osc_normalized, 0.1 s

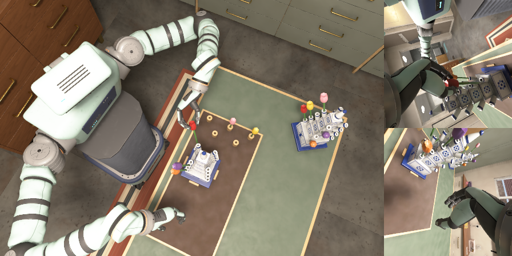R 552 -190 204, 36 -21 -91, 50 87 0, 41, tips 12 12 105, 18 66 106, 3 66 105. L 443 111 214, 64 -51 -58, 63 78 1, 17, tips 13 -23 104, 17 -53 105, 3 -52 105. Base. Camera 590 -129 1102, -15 25 -96, 86 52 0

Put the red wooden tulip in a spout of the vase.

[0.000, 0.000, 0.000, 0.000, 0.000, 0.000, -0.02, 0.000, 0.000, 0.000, 0.000, 0.000, 0.000, 0.000, 0.000, 0.000, 0.004, -0.018, -0.027, -0.009, -0.009, -0.013, 0.94, 0.000, 0.000, 0.000, 0.000, 0.000, 0.000, 0.000, 0.000, 0.000, 0.000, 0.000, 0.000]
